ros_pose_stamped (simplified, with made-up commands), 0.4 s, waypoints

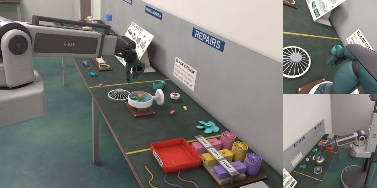R 661 167 141, 0 0 -100, 90 44 0, 47, tips 15 16 122, 24 79 123, 6 78 123, -8 32 78, -18 33 70. Base. Camera -156 -884 712, 58 69 -44, 78 -62 7
pose: {position: {x: 0.6613, y: 0.1672, z: 0.1414}, orientation: {x: -0.531, y: -0.847, z: -0.002, w: 0.001}}
gripper: {position: 0.0471}
thumb: {thumb_x: 0.0148, thumb_y: 0.0165, thumb_z: 0.1218}
index: {index_x: 0.0239, index_y: 0.0789, index_z: 0.1227}
middle: {middle_x: 0.0065, middle_y: 0.0782, middle_z: 0.1230}
ring: {ring_x: -0.0085, ring_y: 0.0316, ring_z: 0.0784}
little: {little_x: -0.0182, little_y: 0.0325, little_z: 0.0704}
base: {forward: 0.0000, left: 0.0000, turn_left: 0.000}

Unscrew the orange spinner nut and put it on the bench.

pose: {position: {x: 0.6610, y: 0.0988, z: 0.1354}, orientation: {x: -0.681, y: -0.732, z: 0.001, w: -0.003}}
gripper: {position: 0.0470}
thumb: {thumb_x: 0.0149, thumb_y: 0.0166, thumb_z: 0.1218}
index: {index_x: 0.0241, index_y: 0.0791, index_z: 0.1228}
middle: {middle_x: 0.0065, middle_y: 0.0781, middle_z: 0.1230}
ring: {ring_x: -0.0085, ring_y: 0.0315, ring_z: 0.0780}
little: {little_x: -0.0180, little_y: 0.0328, little_z: 0.0710}
base: {forward: 0.0007, left: 0.0000, turn_left: 0.000}
